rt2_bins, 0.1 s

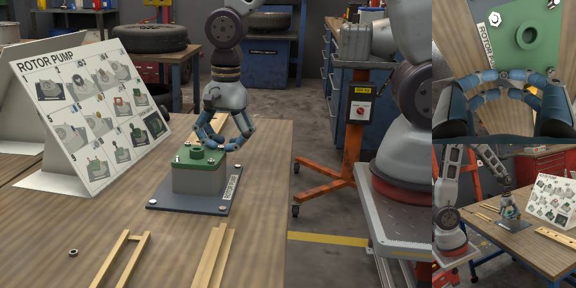R 691 -15 75, 1 0 -100, 98 -21 1, 15, tips 18 -16 131, 18 15 131, -18 13 130, -18 -14 130. Base. Camera 554 849 405, 16 -92 -34, -98 -18 1

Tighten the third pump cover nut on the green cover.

0 128 127 128 128 128 130 225 128 128 128 128 128 128 128 128 128 128 128 128 128 128 128
